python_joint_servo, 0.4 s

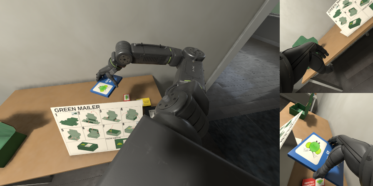R joints 41 86 -32 130 78 -61 36, 441 -281 286, 2 14 -99, 97 22 6, 81, tips 14 -20 98, 18 94 101, 4 93 103, -10 93 101, -24 87 86. L joints 21 100 -49 105 157 -35 -88, 415 392 172, 17 -20 -97, -62 74 -26, 36, tips 13 -15 104, 18 -63 105, 4 -63 105, -11 -64 102, -23 -66 92. Torso joints 742. Base. Head -57 49. Camera 94 -66 629, 36 -55 -75, -84 -54 0
right.servo_j([0.715, 1.495, -0.565, 2.273, 1.355, -1.059, 0.621])
right.gripper.move(0.081)
right.move_thumb(0.014, -0.020, 0.098)
right.move_index(0.018, 0.094, 0.101)
right.move_middle(0.004, 0.093, 0.103)
right.move_ring(-0.010, 0.093, 0.101)
right.move_little(-0.024, 0.087, 0.086)
left.servo_j([0.363, 1.746, -0.851, 1.836, 2.735, -0.613, -1.533])
left.gripper.move(0.036)
left.move_thumb(0.013, -0.015, 0.104)
left.move_index(0.018, -0.063, 0.105)
left.move_middle(0.004, -0.063, 0.105)
left.move_ring(-0.011, -0.064, 0.102)
left.move_little(-0.023, -0.066, 0.092)
torso.move(0.742)
base.move(0.000, 0.000, 0.000)
head.move(-1.000, 0.851)

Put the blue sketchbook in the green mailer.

right.servo_j([0.753, 1.448, -0.554, 2.278, 1.381, -1.113, 0.602])
right.move_thumb(0.011, -0.016, 0.099)
right.move_index(0.018, 0.084, 0.105)
right.move_middle(0.004, 0.087, 0.104)
right.move_ring(-0.010, 0.087, 0.103)
left.servo_j([0.364, 1.745, -0.852, 1.836, 2.737, -0.612, -1.535])
left.move_thumb(0.013, -0.014, 0.104)
left.move_index(0.017, -0.063, 0.105)
left.move_ring(-0.011, -0.063, 0.102)
